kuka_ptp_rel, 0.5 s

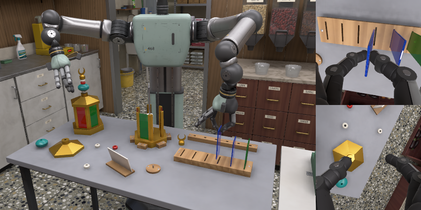R joints 129 76 -118 109 -71 20 111, 521 -358 1135, 26 35 -90, 91 22 35, 53, tips 0 -36 145, 23 103 129, 0 35 147, -23 103 129. L joints 107 31 -124 72 -73 30 22, 604 271 1007, -14 -10 -99, 29 95 -13, 0, tips 0 9 144, 23 -90 139, 0 -6 146, -23 -90 140. Torso joints 803. Base. Camera 1613 141 1489, -93 -10 -36, -10 99 -2

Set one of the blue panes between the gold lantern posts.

R: PTP_REL {A1 0.07, A2 0.02, A3 0.05, A4 0.18, A5 -0.05, A6 -0.05, A7 0.15}
R: GRIP(53.3)
L: PTP_REL {A1 7.88, A2 -12.12, A3 -1.33, A4 1.85, A5 -0.36, A6 8.38, A7 -0.52}
L: SET_index({index_x 0.0, index_y 4.4, index_z 2.5})
L: SET_ring({ring_x 0.0, ring_y 8.2, ring_z 4.3})
